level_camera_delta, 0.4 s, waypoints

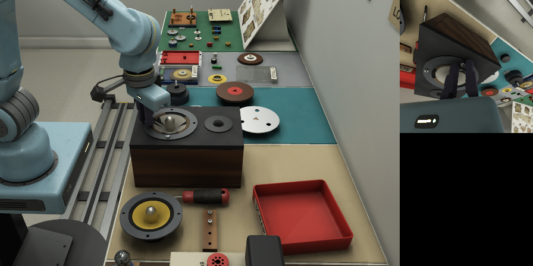R -127 497 732, 1 100 -1, -67 1 75, 15. Base. Camera 641, 0 60 80, 100 1 0

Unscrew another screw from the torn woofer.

R505500501501592500500 B500500500
